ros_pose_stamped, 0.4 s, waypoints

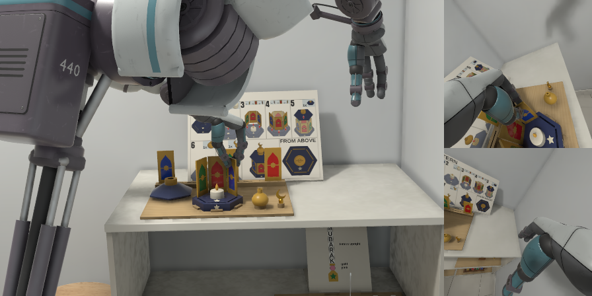R 664 -258 328, 0 0 -100, 100 0 0, 119, tips 21 -14 152, 30 130 154, 6 130 154. L 736 130 127, 7 -6 -100, -83 55 -9, 2, tips 21 -46 153, 30 -69 154, 6 -69 154. Base. Camera -665 -644 513, 85 49 -21, 49 -87 -4
right_pose: {position: {x: 0.6636, y: -0.2584, z: 0.3277}, orientation: {x: 0.707, y: 0.707, z: 0.000, w: 0.000}}
right_gripper: {position: 0.1190}
right_thumb: {thumb_x: 0.0213, thumb_y: -0.0136, thumb_z: 0.1519}
right_index: {index_x: 0.0299, index_y: 0.1297, index_z: 0.1536}
right_middle: {middle_x: 0.0058, middle_y: 0.1303, middle_z: 0.1545}
left_pose: {position: {x: 0.7362, y: 0.1296, z: 0.1268}, orientation: {x: -0.472, y: 0.880, z: -0.044, w: 0.019}}
left_gripper: {position: 0.0025}
left_thumb: {thumb_x: 0.0213, thumb_y: -0.0459, thumb_z: 0.1528}
left_index: {index_x: 0.0295, index_y: -0.0686, index_z: 0.1545}
left_middle: {middle_x: 0.0063, middle_y: -0.0689, middle_z: 0.1540}
base: {forward: 0.0000, left: 0.0000, turn_left: 0.000}

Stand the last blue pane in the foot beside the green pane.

right_pose: {position: {x: 0.6637, y: -0.2584, z: 0.3277}, orientation: {x: 0.707, y: 0.707, z: 0.000, w: 0.000}}
right_thumb: {thumb_x: 0.0212, thumb_y: -0.0135, thumb_z: 0.1519}
right_index: {index_x: 0.0300, index_y: 0.1295, index_z: 0.1536}
right_middle: {middle_x: 0.0057, middle_y: 0.1302, middle_z: 0.1545}
left_pose: {position: {x: 0.7362, y: 0.1295, z: 0.1266}, orientation: {x: -0.472, y: 0.880, z: -0.044, w: 0.019}}
left_gripper: {position: 0.0076}
left_thumb: {thumb_x: 0.0213, thumb_y: -0.0437, thumb_z: 0.1528}
left_index: {index_x: 0.0295, index_y: -0.0721, index_z: 0.1544}
left_middle: {middle_x: 0.0063, middle_y: -0.0711, middle_z: 0.1540}
base: {forward: 0.0000, left: -0.0001, turn_left: 0.000}
